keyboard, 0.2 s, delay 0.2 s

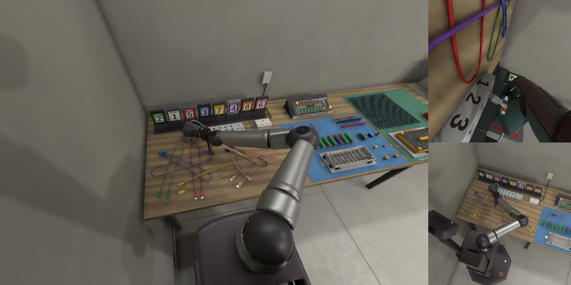R -133 701 653, -17 40 90, -98 -1 -18, 2, tips 19 34 106, 18 58 106, 6 45 62, -10 43 56, -22 42 51. Base. Camera 762, 0 79 61, 100 0 0

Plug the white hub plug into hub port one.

> f1 x2
